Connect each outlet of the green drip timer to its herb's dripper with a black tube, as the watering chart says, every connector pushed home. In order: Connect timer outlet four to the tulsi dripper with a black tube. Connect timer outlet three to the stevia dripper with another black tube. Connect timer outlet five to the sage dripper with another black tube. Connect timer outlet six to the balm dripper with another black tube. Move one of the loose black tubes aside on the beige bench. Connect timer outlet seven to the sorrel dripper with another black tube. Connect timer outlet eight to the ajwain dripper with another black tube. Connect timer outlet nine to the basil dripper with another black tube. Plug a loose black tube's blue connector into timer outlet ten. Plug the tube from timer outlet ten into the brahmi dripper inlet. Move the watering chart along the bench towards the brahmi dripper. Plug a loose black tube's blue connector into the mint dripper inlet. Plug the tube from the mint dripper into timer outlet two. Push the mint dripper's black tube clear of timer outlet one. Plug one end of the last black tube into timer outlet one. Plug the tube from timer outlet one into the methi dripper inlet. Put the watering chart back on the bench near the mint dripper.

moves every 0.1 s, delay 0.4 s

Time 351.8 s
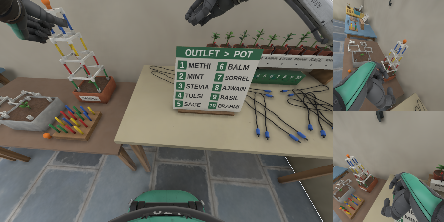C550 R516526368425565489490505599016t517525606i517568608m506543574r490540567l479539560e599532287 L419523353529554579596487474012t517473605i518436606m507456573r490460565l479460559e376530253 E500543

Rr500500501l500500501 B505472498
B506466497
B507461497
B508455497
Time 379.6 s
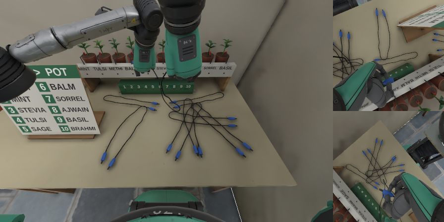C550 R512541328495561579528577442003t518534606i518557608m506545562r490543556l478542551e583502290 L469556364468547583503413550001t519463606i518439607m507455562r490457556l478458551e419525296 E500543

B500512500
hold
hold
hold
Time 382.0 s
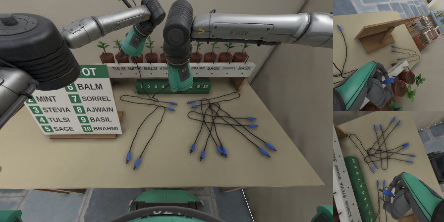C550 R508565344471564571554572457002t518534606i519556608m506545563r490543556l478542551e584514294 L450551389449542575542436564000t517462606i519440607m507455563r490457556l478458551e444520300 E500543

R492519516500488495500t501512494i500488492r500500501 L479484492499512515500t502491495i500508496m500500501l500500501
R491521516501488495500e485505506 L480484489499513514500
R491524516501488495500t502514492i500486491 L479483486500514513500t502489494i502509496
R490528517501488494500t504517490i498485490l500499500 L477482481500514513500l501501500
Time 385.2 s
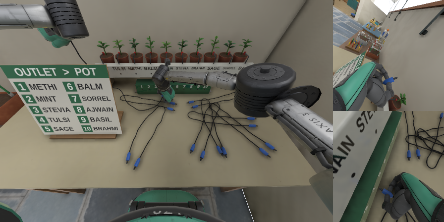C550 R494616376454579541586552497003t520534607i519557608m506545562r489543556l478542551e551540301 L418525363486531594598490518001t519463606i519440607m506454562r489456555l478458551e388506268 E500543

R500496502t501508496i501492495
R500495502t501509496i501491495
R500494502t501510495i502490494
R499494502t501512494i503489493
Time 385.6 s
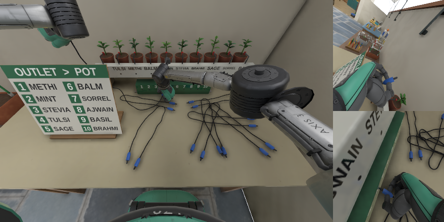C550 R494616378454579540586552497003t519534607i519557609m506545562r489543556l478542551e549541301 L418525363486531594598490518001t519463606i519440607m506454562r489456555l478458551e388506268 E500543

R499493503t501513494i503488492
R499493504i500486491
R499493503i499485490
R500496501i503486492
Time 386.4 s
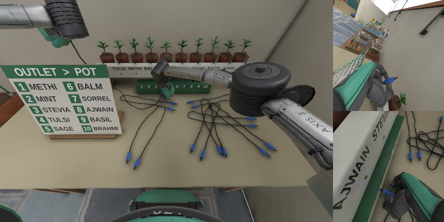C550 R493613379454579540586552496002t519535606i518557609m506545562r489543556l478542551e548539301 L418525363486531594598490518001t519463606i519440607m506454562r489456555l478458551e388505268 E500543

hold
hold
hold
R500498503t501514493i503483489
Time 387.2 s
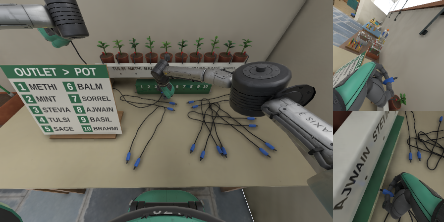C550 R493613379454579540586552496002t519535606i519558609m506545562r489543556l478542551e548539301 L418525363486531594598490518001t519463606i519440607m506454562r489456555l478458551e388506268 E500543

R500497511
R500496512502499500500t502521487i505477483m500500499
R500496512
R500496512e492504499
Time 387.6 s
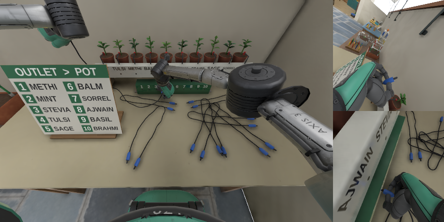C550 R493613380454580540586551496001t518536606i518558609m506545563r489543556l478541551e546540301 L418525363486531594598490518001t519463606i519440607m506454562r489456555l478458551e388506268 E500543

R499496510
hold
hold
hold
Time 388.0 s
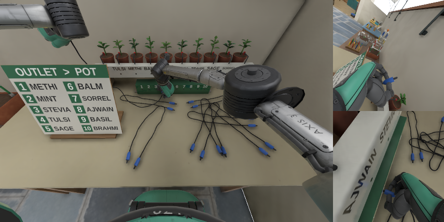C550 R493613382454579540586551496000t514537605i518559610m506545562r489543556l478541551e544541301 L418524363486531594598490518001t519463606i519440607m506454562r489456555l478458551e388506268 E500543

R499497508
R500498508
Re496505499
R500499507
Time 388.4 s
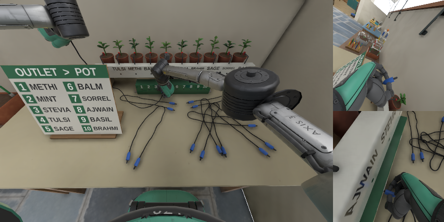C550 R493613382454579540586552496000t514537605i518559610m506545562r489543556l478541551e544542300 L418525363486531594598490518001t519463606i519440607m506454562r489456555l478458551e388506268 E500543

hold
hold
hold
R499497503 L500500500
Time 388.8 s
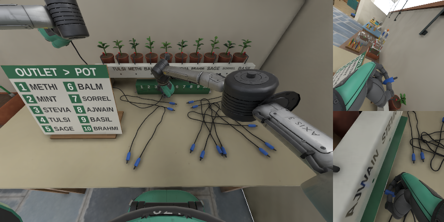C550 R493613383454579540586552497000t514537605i518559609m506545562r489543556l478541551e544543300 L418525363486531594598490518001t519463606i519440607m506454562r489456555l478458551e388506268 E500543

Re498503500
hold
hold
hold
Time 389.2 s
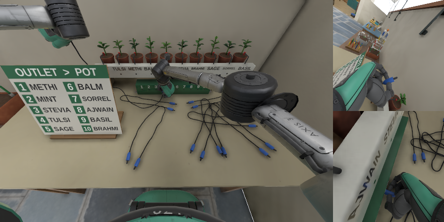C550 R493614383454579540586552497000t514537605i518559609m506545562r489543556l478541551e544543300 L418525363486531594598490518001t519463606i519440607m506454562r489456555l478458551e388506268 E500543

R499497502
R499496500
R499496498
R499496497
hold
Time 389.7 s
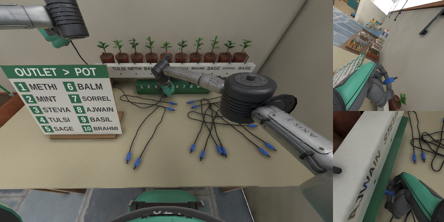C550 R493613383454579540586551497000t514537605i518559609m506545562r489543556l478541551e544544300 L418525363486531594598490518001t519463606i519440607m506454562r489456555l478458551e388506268 E500543

R499496498
hold
hold
R500499499
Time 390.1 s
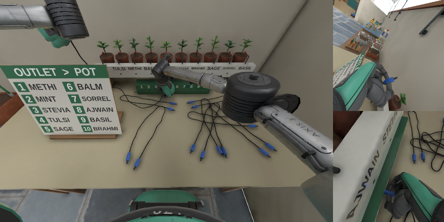C550 R493613382454579540586552497000t515537606i519559610m506545562r489543556l478541551e546544299 L418525363486531594598490518001t519463606i519440607m506454562r489456555l478458551e388505267 E500543

hold
hold
hold
R500499499
hold
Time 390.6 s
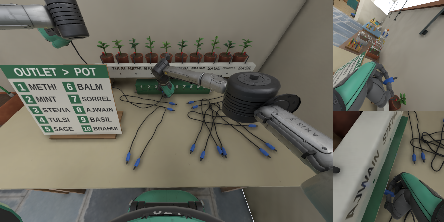C550 R493613382454579540586552497000t515537606i519558610m506545562r489543556l478541551e546544299 L418525363486531594598490518001t519463606i519440607m506454562r489456555l478458551e388506267 E500543

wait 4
Rt504520486
hold
Rt503517489i504480487
Rt501507497i501492496
Rt500499500i500500501
Rt500499500i500501500
Rt500498500i500502500
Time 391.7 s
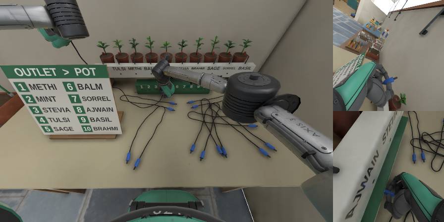C550 R494613382454579540586552497000t515536606i519558610m506545562r489543556l478541551e546544299 L418525363486531594598490518001t519463606i519440607m506454562r489456555l478458551e388506268 E500543

Rt500498501i500502499
R500500500t501495501i500505499m500500501r500499501l500500501
Rt501491500i499509498m500499505r500498503l500499503
Rt501494499i499507498m500500507r501497504
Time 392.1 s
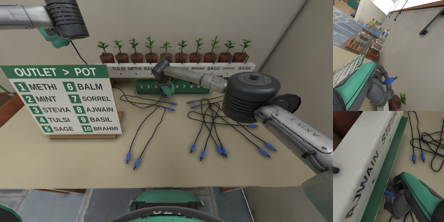C550 R494613382454579540586552497003t515535606i518560611m506545562r489543556l478541551e546544300 L418525363486531594598490518001t519463606i519440607m506454562r489456555l478458551e388506268 E500543

Rt501497500i499503499m500500506r500498506l501498506
Rm500500506r500500504l501500504
R501496498t501500500i500499500m500499505r500500504l500500503
R502492496m500499504l500500502
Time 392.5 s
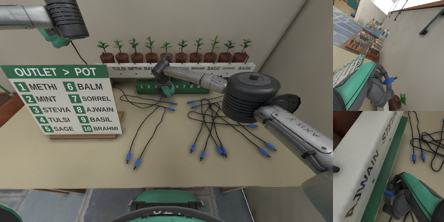C550 R494613382454579540586552497013t516528607i518567609m506544565r490542558l478541553e546544300 L418525363486531594598490518001t519463606i519440607m506454562r489456555l478458551e388506268 E500543

R504490493r500500502l500499502
R504490489r500500502l501499502
R504493485499500500500
R503495482
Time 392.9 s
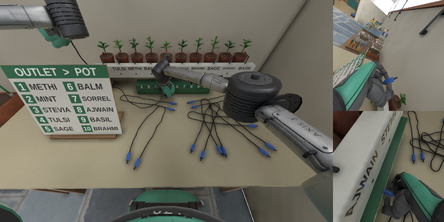C550 R494612382454579541586552497015t517527607i517568608m506544573r490541564l478540557e546544300 L418525363486531594598490518001t519463606i519440607m506454562r489456555l478458551e389506268 E500543

R503496481
R503495481
R502492484 L502502502498500499500
R502487487 L503505504496500498500
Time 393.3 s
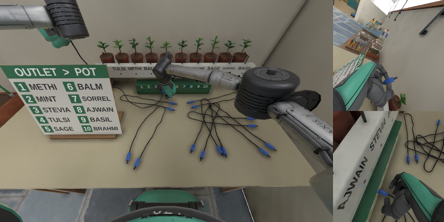C550 R495609377454579540586552497015t517527606i517568608m506543574r490540566l479539559e553541301 L418525363486531594598490518001t519463606i519440607m506454562r489456555l478458551e388506268 E500543

R503478488500500500500 L506510509493501498500
R505469489 L510514513490502498500
R507464489501500499500 L514516516486503499500
R509464489502500498500 L517517518484503501500
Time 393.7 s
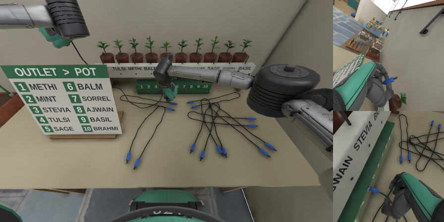C550 R496606370454579541586552497015t517527606i517568608m506543574r490540566l479539560e561540301 L419526363486533594598490518001t519463606i519440607m506454562r489456555l478458551e389505268 E500543

R510469491502500498500 L517517518482503503500
R511474493502500499500 L517516517482504505500t501489494i501511495l500501500
R511479495502500499500 L517515515483503506500t502487492i502513493
R512483496502500498500 L516515513484502508500t501490495i501509496
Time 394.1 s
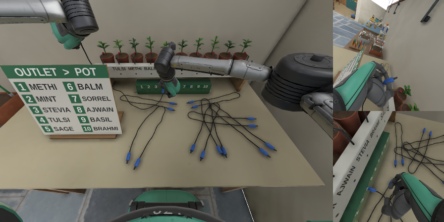C550 R499593365455579542586551498015t517527606i517568608m506543574r490540566l479539560e567534300 L423532369490548587598491516001t519463606i519440607m506454562r489456555l478458551e393505273 E500543

R512486498502500498500 L515515512484502510500t501491496
R512488499503500498500 L514516511485502511500
R512490499503500498500 L513518509486501512500
R511492499503501498500 L512520507487500513500
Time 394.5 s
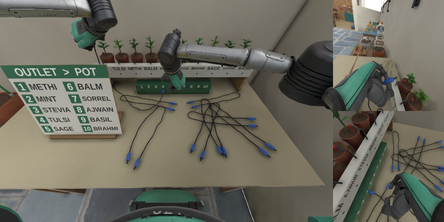C550 R503583363456578545587549499015t517527606i517568608m506543574r490540566l479539560e573529299 L430540376489568573599502514000t519462605i519440607m506454562r489456555l478458551e403504282 E500543

R511493500503501498500 L511523505489500514500
R512492501503500498500 L508527503490500515500
R511491501503500498500 L506533500492500516500
R510491500502501498500 L504538497493500517500
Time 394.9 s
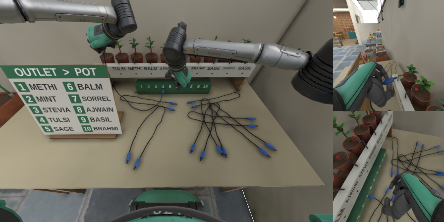C550 R509578362458577548588547501015t517527606i517568608m506543574r490540566l479539560e578526298 L436548380478579557597521509001t519463606i518440607m506454562r489456555l478458551e416505290 E500543

R509490500502501498500 L500544493495501517500
R508488500502501498500 L496548490497501516500
R505487499502500499500 L494549488500502514500
R503487499502500499500 L492545488501502512500
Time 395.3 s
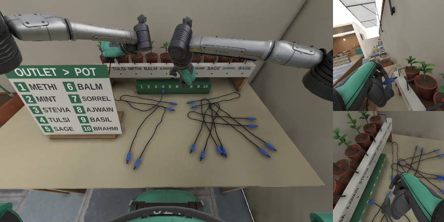C550 R513575363461576552590544503015t517527606i517568608m506543574r490540566l479539560e581524296 L438561380460580545590543505001t519463606i518440607m506454562r489456555l478458551e428510296 E500543

R502490499 L493535490501502508500
R501493499 L494523493501501505500e497518500
R500496499 L497512495501501502500e495513500
hold
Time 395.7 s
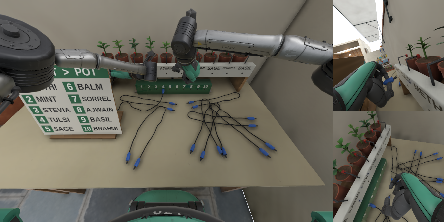C550 R516570363463575554590542503015t517527606i517568608m506543574r490540566l479539560e583522295 L436580376444570543579562502001t519463606i518440607m506454562r489456555l478458551e434521299 E500543

hold
L500499500500500500500
hold
hold
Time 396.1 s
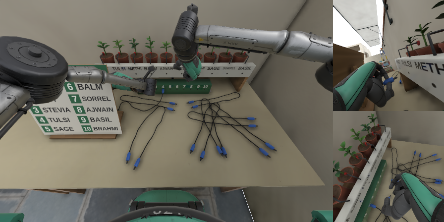C550 R517567363463575555591542503015t517527606i517568608m506543574r490540566l479539560e584521295 L434589373440566545574567501001t519463606i518440607m506454562r489456555l478458551e434529300 E500543

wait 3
L501498505498499500500t500492495i502508496
L501498510497498500500t499493496i501507497
L501498513496497501500i501506497
L501499513496497501500t500494497
L501498513496497500500i501505497
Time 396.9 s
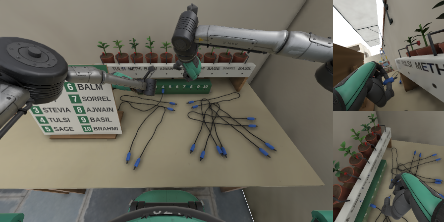C550 R517567363463575555591542503015t517527606i517568608m506543574r490540566l479539560e584521295 L434589374440566545574567501001t519463606i518440607m506454562r489456555l478458551e434529300 E500543

L501498511497498500500t501495497
L501499509498499500500
L501499506i501505498
L501499505t500495498
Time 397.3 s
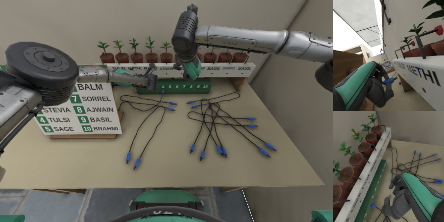C550 R517567363463575555591542503015t517527606i517568608m506543574r490540566l479539560e584521295 L434589378438568539574567501001t518463606i518440607m506454562r489456555l478458551e439532300 E500543

L500500505
L500500505
L501500504
Li501504498
